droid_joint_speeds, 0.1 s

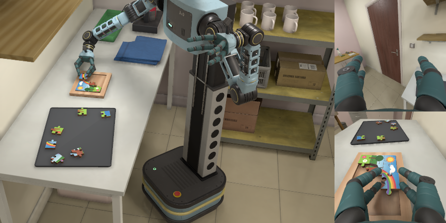R joints -4 51 -8 52 130 -67 -25, 412 -441 58, 53 67 -51, 78 -62 0, 34, tips 19 -25 131, 19 25 131, -19 27 131, -19 -27 131. L joints 3 45 73 132 -97 85 -100, 361 469 627, 99 -8 -7, -9 -99 -12, 112, tips 19 66 131, 19 -66 131, -19 -66 131, -19 66 131. Torso joints 831. Base. Camera 1234 1504 1381, -47 -65 -60, -83 56 4

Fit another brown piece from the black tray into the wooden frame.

[0.03, -0.02, -0.01, -0.03, -0.01, 0.00, -0.01, 0.70, 0.000, 0.000, 0.000, 0.000, 0.000, 0.000, 0.000, 0.000, 0.000, 0.000, 0.000, 0.000, 0.00, 0.00, 0.00, 0.00, 0.00, 0.00, 0.00, 0.00, 0.000, 0.000, 0.000, 0.000, 0.000, 0.000, 0.000, 0.000, 0.000, 0.000, 0.000, 0.000, 0.000, 0.000, 0.000, 0.00]
